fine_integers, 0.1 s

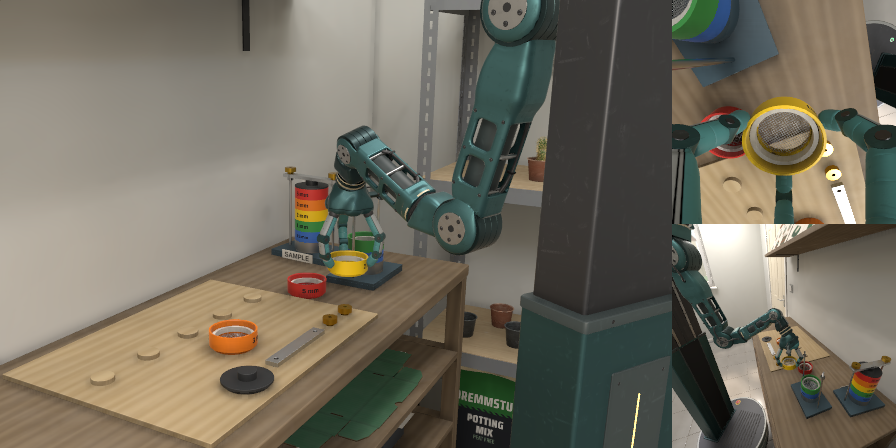R 460 60 96, 0 0 -100, -94 34 0, 75, tips 0 -46 152, 40 23 152, -40 23 152. Base. Camera -692 769 509, 83 -49 -25, -50 -86 2
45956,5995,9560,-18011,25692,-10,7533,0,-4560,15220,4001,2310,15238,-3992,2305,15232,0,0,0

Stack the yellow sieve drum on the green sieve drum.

46156,5778,15054,-18045,25724,34,6063,0,-3293,14985,2370,1350,14893,-2371,1351,14888,-26,0,3
